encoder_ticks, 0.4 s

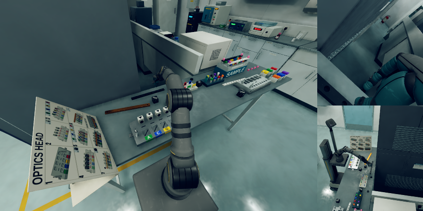R joints 24 39 4 67 22 34 -34, 654 -176 93, 14 0 -99, 99 -3 14, 8, tips 13 25 104, 13 53 106, 6 37 62. Torso joints 490. Base. Camera 12 124 583, 62 -32 -72, -45 -89 0
2324,2489,2092,2807,2298,2430,1660,8,13,25,104,13,53,106,6,37,62,490,0,0,2048

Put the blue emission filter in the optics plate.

2325,2489,2093,2808,2298,2430,1660,7,13,25,104,12,53,106,6,37,62,490,-9,-91,2049
